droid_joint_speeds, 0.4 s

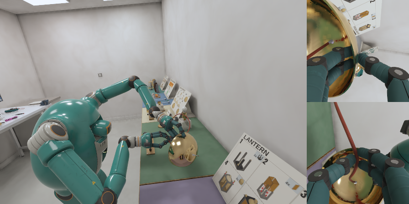R joints 50 36 -61 125 -30 -83 74, 519 -61 199, 99 9 -9, 9 4 100, 1, tips 0 -11 147, 12 7 148, -12 7 148. L joints 118 35 -115 92 -31 -20 -30, 592 -145 262, 54 -78 -30, 17 -26 95, 0, tips 0 7 143, 12 -10 146, -12 -11 146. Torso joints 474. Base. Camera 453 -738 643, 1 95 -30, 99 -5 -10

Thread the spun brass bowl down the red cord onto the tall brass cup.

[-0.01, 0.03, -0.05, -0.08, -0.09, 0.07, -0.01, 1.00, 0.000, 0.000, 0.000, 0.000, 0.000, 0.000, 0.000, 0.000, 0.000, 0.12, 0.03, -0.12, 0.19, 0.16, -0.15, -0.04, 1.00, 0.000, 0.000, 0.000, 0.000, 0.000, 0.000, 0.000, 0.000, 0.000, 0.000, 0.000, 0.000, 0.000]
